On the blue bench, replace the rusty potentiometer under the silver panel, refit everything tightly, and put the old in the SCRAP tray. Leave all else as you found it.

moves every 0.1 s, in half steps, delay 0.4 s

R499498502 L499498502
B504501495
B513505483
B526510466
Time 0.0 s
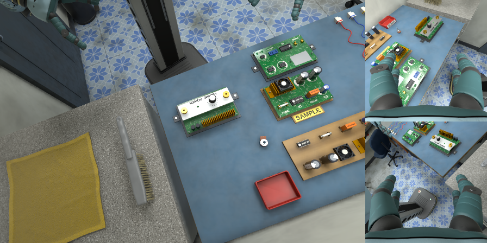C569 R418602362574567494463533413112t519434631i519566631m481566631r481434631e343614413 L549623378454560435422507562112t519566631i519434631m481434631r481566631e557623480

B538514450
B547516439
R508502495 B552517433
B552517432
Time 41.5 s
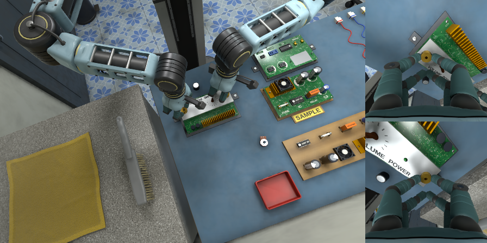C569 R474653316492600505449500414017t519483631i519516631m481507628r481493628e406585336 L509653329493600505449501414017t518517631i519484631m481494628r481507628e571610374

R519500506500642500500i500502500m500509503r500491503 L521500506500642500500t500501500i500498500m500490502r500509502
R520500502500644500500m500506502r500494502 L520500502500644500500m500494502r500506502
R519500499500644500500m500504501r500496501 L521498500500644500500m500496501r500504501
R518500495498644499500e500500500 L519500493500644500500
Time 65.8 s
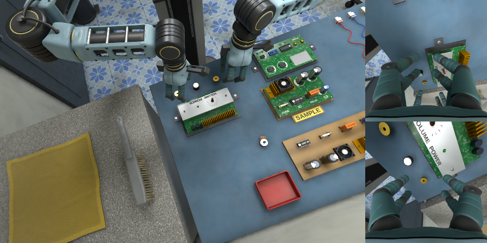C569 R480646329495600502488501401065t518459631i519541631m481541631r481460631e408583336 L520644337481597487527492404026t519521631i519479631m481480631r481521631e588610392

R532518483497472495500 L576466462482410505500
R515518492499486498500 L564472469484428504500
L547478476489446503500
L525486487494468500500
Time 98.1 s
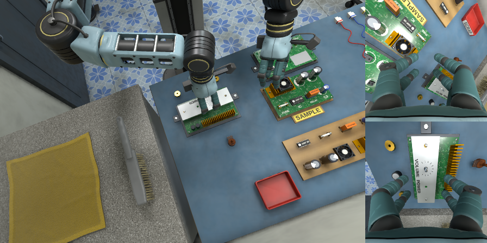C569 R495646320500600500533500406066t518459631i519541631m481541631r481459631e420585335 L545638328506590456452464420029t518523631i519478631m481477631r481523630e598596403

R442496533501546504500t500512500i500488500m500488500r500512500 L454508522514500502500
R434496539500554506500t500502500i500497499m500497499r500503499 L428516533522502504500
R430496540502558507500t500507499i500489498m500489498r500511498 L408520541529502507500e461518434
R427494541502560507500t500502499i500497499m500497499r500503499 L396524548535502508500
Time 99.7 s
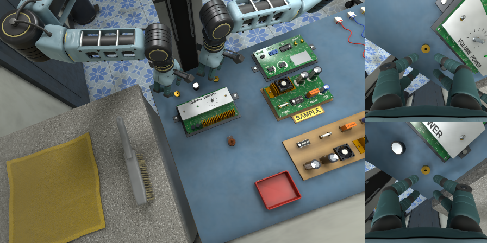C569 R466654336492600505452500412028t518478631i519522631m481522631r481478631e396586339 L501654349493600504452501412029t518523631i519478631m481477631r481523630e574610377

hold
hold
R501498502 L501498502
R503498503
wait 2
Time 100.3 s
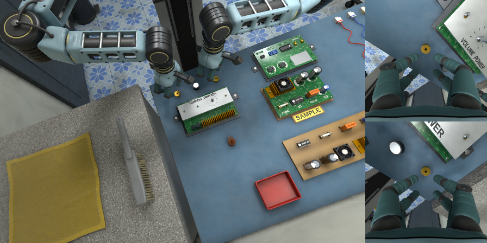C569 R466654336492600504453500412028t518478631i519522631m481522631r481477631e395586339 L501654349493600504452500412029t518523631i519478631m481477631r481523630e574611377

hold
R499518502 L504518501
R499534502498500499500 L504536499
R499544502 L504544501
R499540502 L502540501
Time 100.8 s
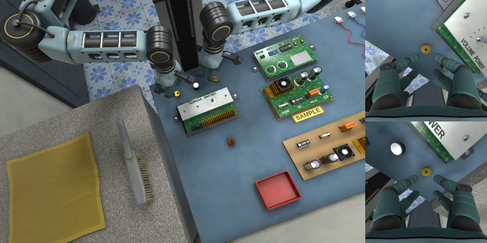C569 R467654336492600504453500412028t518478631i519522631m481522631r481477631e396586339 L501654349493600504452500412029t518523631i519478631m481477631r481523630e574610377

R499526502 L501526502
hold
hold
hold
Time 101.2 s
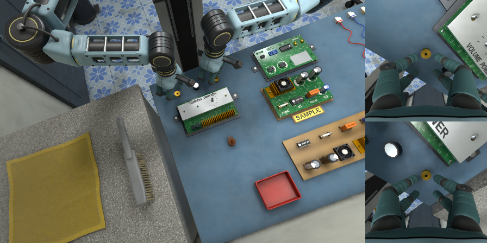C569 R467661336493600504453500412028t518478631i519522631m481522631r481477631e397589339 L502661349493600504452500412029t518523631i519478631m481477631r481523630e575613379

hold
Rt500505500i500496500m500496500r500504500 Lt500496500i500504500m500509500r500491500
hold
Rt500505500i500496500m500496500r500504500 Lt500496500i500504500m500504500r500496500
Rt500505500i500496500m500496500r500504500 Lt500496500i500504500m500504500r500497500
Ri500496500m500496500r500504500 Lt500496500i500504500
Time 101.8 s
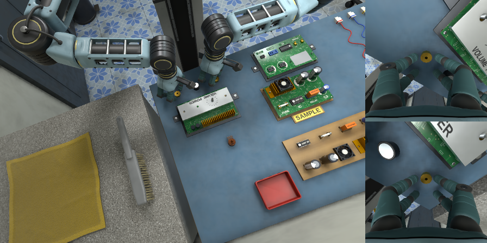C569 R467662336493600504453500412028t518478631i519522631m481522631r481477631e397589339 L502662349493600504452500412029t518523631i519478631m481477631r481523630e575613379

Rt500500499i500501500m500496500r500504500 Lt500499500i500501500m500501500r500499500
Rt500503498i500496498m500497499r500503499 Lt500496499i500507498m500506498r500494498
Rt500508497i500489496m500492497r500508497 Lt500493497i500513495m500511495r500488495
Rt500511496i500483493m500487494r500513494 Lt500490496i500516493m500514494r500486494
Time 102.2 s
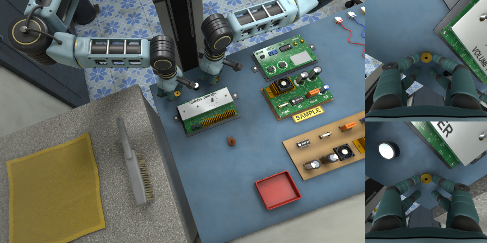C569 R467662336493600504453500412019t518483631i519518631m481518631r481482631e397589339 L502662349493600504452500412020t518518631i519482631m481484631r481516631e575613379

Li500514494
Rt500510497i500483494 Lt500490496i500516494m500507497r500493497
L499496502
R501496502m500496499
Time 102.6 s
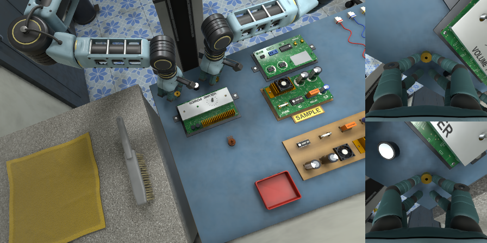C569 R467662336493600504453500412016t518485630i519517631m481512629r481488629e397589339 L502662349493600504452500412016t518516631i519484631m481492628r481508628e575613379

R499492502 L499492502
R499478502 L499480502
R499458502 L501458502
R505438489 L505438489
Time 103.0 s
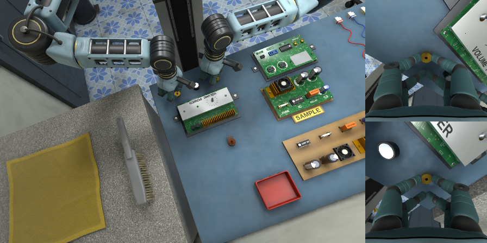C569 R467662336493600504453500412015t518485631i519517631m481506627r481494627e397589339 L502662349493600504452500412015t518515630i519484631m481494627r481506627e575613379

R512426466 L512424468
R522436440 L520436439
R530462415 L530460415
R531486409 L533486410
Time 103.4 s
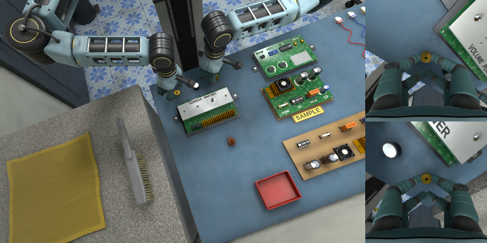C569 R467657336493600504453500412015t518485631i519517631m481506627r481494627e396587339 L502658349493600504452500412015t518515630i519484631m481494627r481506627e575611378

R527502423 L529502423500500500500
R517504449 L519506449
R509504476 L509504476
hold
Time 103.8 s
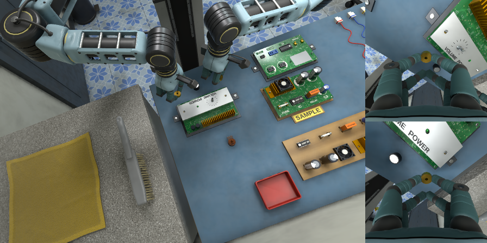C569 R471648325493600504453500412015t518485631i519517631m481506627r481494627e401584337 L506648337493600504452500412015t518515630i519484631m481494627r481506627e574606374

R499500502
hold
hold
hold
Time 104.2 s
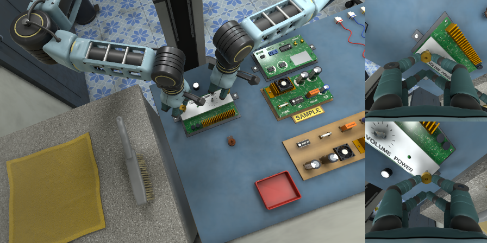C569 R474648316493600504453500412015t518485631i519517631m481506627r481494627e405584336 L509649329493600505452501412015t518515630i519484631m481494627r481506627e573605373

R499504502 L499502502
R499508502500502500500 L499506502
R499512502 L499512502
R499512502 L498514499
R501512502 L499514502
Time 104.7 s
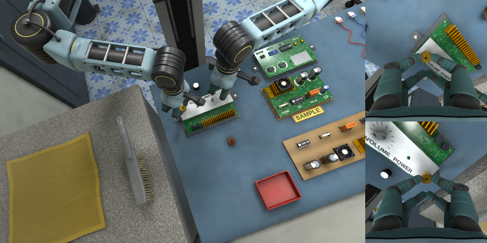C569 R474649316493600504453500412015t518485631i519517631m481506627r481494627e405584336 L509649328493600504452500412015t518515630i519484631m481494627r481506627e573605373

R501512502 L499514502
R499512502 L499512504
R499510504 L499508502
R499506504500506500500 L499504502500506500500
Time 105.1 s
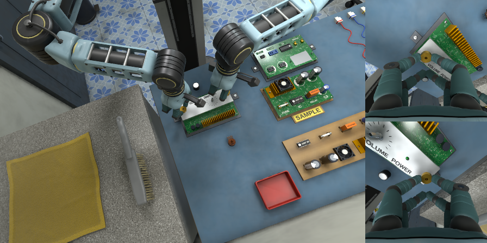C569 R474651316493600504452500412015t518485631i519517631m481506627r481494627e405585336 L509651328493600504453500412015t518515630i519484631m481494627r481506627e572606373

R499502504500514500500 L501500502498514499500
R503500505502532501500 L503500505498532499500
R504500507502554501500 L506500508499554502500
R509502511500582500500 L509500511500582500500
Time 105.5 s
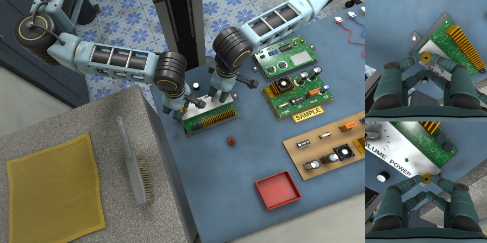C569 R474653316493600504452500412015t518485631i519516631m481506627r481494627e405586336 L509653328493600504452500412015t518516630i519484631m481494627r481506627e572606373

R511502512500606500500e500502500 L512500510500606500500
R516502509500622500500 L516500509500622500500
R519500508500632500500 L519500508500630500500
R520502504500634500500 L520500504500632500500
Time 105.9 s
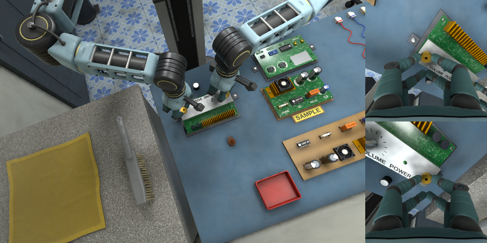C569 R475653317494600506434500425015t518485631i519516631m481506627r481494627e406587336 L510653329494600505434500425015t518516630i519484631m481494627r481506627e573605373

R519502499500634500500 L519500499500634500500
R518502495502634501500 L518500495500634500500
R517502493500634500500 L517500493500634500500
R514502488500634500500 L514500489500634500500
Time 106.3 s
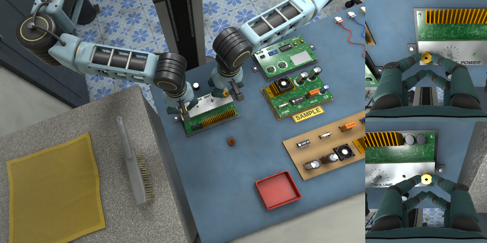C569 R478653318499600508401500488015t518485631i519516631m481506627r481494627e405587336 L512653331499600508401500488015t518516630i519484631m481494627r481506627e574602373

R513502485501634498500e500500500 L512500487500634500500
R509502484501634498500 L509500484500634500500
R505500483500634500500 L505500483500634500500
R499502481500634500500 L501500482500634500500
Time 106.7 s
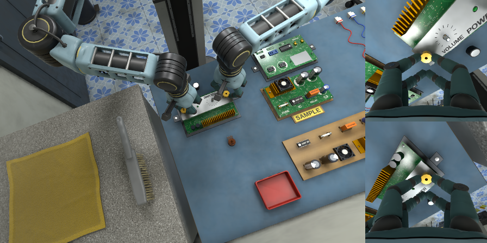C569 R481653317505600506423500564015t518485631i519516631m481506627r481494627e405589336 L516653330505600506423500564015t518516630i519484631m481494627r481506627e574599372

R497502482500632500500 L497500482500632500500
R494500484498624499500 L494498486500624500500
R491498487498612499500 L493496488501610498500
R492496491498586499500 L492496491500584500500
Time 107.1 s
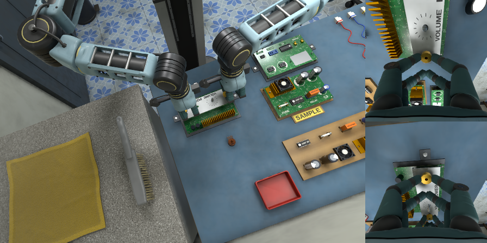C569 R482653314508600501493500600015t518485631i519516631m481506627r481494627e405588336 L517653327508600501493500600015t518516630i519485631m481494627r481506627e575596371

R493496494500558500500 L495494494500558500500
R497496497500530500500 L496494499500530500500
hold
L499496502t500491497i500517492
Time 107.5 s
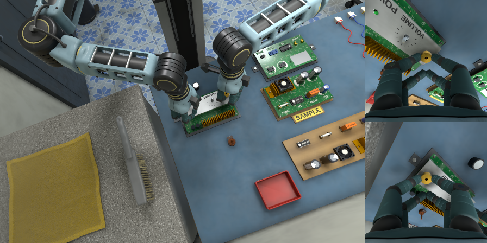C569 R481653311507600495555500583015t518485631i519516631m481506627r481494627e405589336 L517653324507600496555500584015t518516630i519484631m481494627r481506627e575594371

hold
hold
L499498502
hold
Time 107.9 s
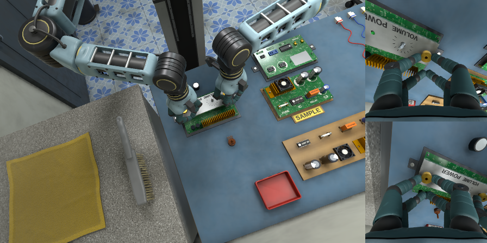C569 R481653310505600494575500566015t518485631i519517631m481506627r481494627e405589337 L516653323506600494574499567015t519516630i519484631m481494627r481506627e575593371

hold
hold
L499498502
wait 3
R501496502500496500500t500507497i500488495m500497498r500503499 L501496502500496500500t500493498i500511496m500504498r500496498
R501496502500488500500t500502500i500496499m500499500r500501500 L503496505500490500500t500498500i500503499m500501500r500499500
R505498506500464500500t500499500i500501500m500501500r500499500 L504496507500466500500t500501500i500499500m500498500r500502500
R505498510500436500500t500497500i500503500m500504500r500497500 L505496510500438500500t500503500i500497500m500496500r500504500
R508498515500402500500t500494500i500505500m500507501r500494501 L508498515500402500500t500505500i500496500m500495500r500505500
R507500519500378500500t500493499i500506499m500510502r500491502 L507500519500378500500
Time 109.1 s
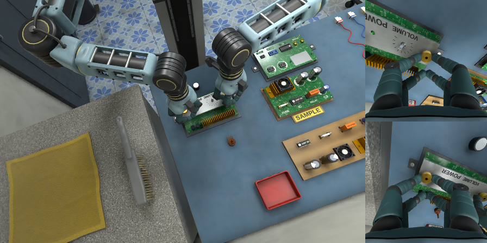C569 R481653310505600494575500566015t518485631i519517631m481506627r481494627e405589336 L516653323506600494574499567015t519516631i519485630m481494627r481506627e575593371

R504500522500364500500t500495500i500503500m500510503r500490503 L504500522500364500500t500501499
R499500523501358498500t500498500i500501500m500508503r500491503 L499500523500358500500t500500499m500494502r500506502
R495500524501356498500i500499500m500506502 L496500522500356500500t500501500i500499500m500492502r500508502
R491500522501356498500r500496501 L492500521500356500500t500501501i500499500m500492503r500508503
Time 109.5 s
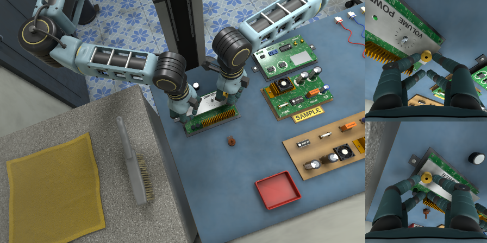C569 R482652312507600497541500591024t518481631i519521631m481511628r481489628e405589336 L517653324508600497540500592023t519520631i519481631m481490628r481510628e575594371

R488500519500356500500 L488500519501358498500i500499500m500494502r500506502
R485500516500356500500 L485500516501358498500i500499500m500496501r500504501
R482500511500356500500m500501500 L481500513500356500500
R479500508500356500500e502490499 L479500508500356500500
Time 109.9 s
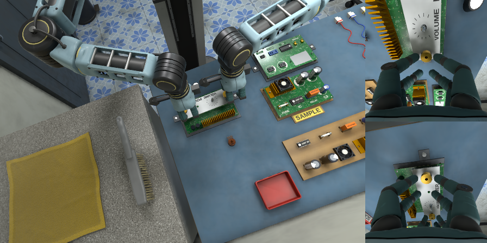C569 R482653315508600503468500595030t518477631i519523631m481520631r481481630e405589337 L517653328507600503467500594025t519521630i519479631m481485629r481515629e575596371

R478498504500358500500e502488499 L478500504500356500500
R479498500500358500500r500499500e502488499 L480500498500358500500
R481500494500358500500 L481500494500358500500
R482500490500364500500 L482500490500364500500
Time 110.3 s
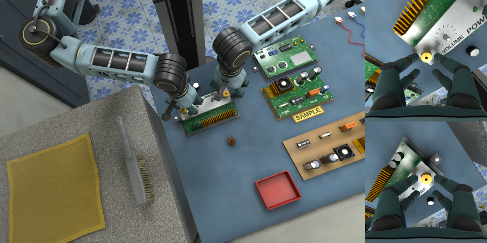C569 R480653318503600508407500537029t518477631i519523631m481521631r481479631e405589336 L515653330503600508407500536027t519522631i519478631m481479631r481521631e574600372

R486500490500388500500 L486500492500388500500
R492498493500418500500 L492500493500418500500
R494498498500452500500 L494500498500452500500
L498498499
